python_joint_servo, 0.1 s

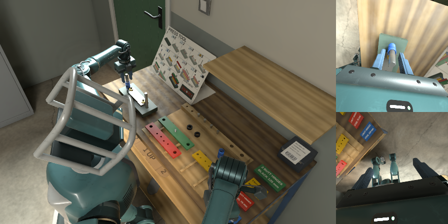R joints 140 43 -109 105 -51 98 -121, 375 -181 337, 0 0 -100, 0 -100 0, 110. L joints 86 113 -90 66 -87 87 -109, 135 755 100, 0 0 -100, 88 47 0, 37. Torso joints 338. Base. Camera 194 -481 1055, 10 70 -71, 99 -14 0
right.servo_j([2.444, 0.751, -1.894, 1.839, -0.899, 1.704, -2.113])
right.gripper.move(0.110)
left.servo_j([1.492, 1.977, -1.564, 1.157, -1.518, 1.525, -1.906])
left.gripper.move(0.037)
torso.move(0.338)
base.move(0.000, 0.000, 0.000)

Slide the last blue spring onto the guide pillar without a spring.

left.servo_j([1.446, 1.975, -1.410, 1.154, -1.546, 1.635, -1.901])
